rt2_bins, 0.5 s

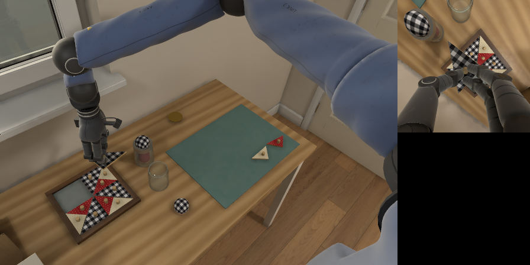R 793 -305 934, -1 1 -100, -41 91 1, 1, tips 0 -11 177, 15 16 179, -15 8 177. Camera 266 100 1691, 29 -63 -72, -88 -47 6

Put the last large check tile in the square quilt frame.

0 163 200 76 128 127 107 255 128 128 128 128 128 128 128 128 128
